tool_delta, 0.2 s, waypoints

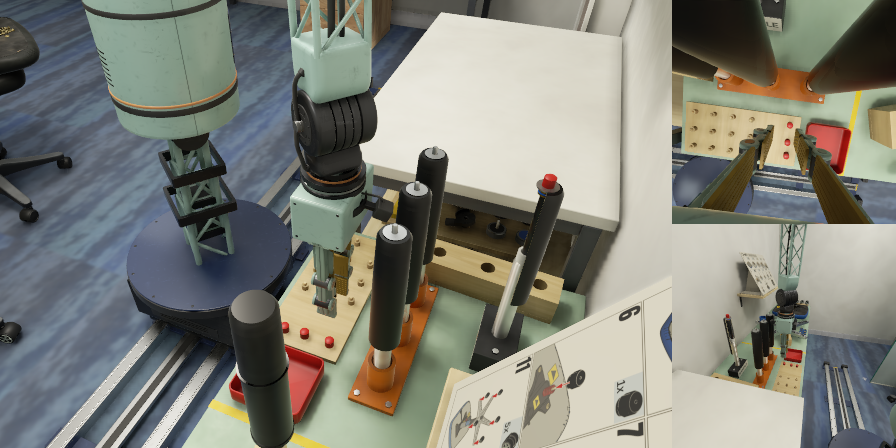R -4 664 591, 0 100 2, -39 2 -92, 41. Base. Camera 799, 0 65 76, 100 0 0

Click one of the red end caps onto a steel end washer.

R499512549498501500500 B500500500
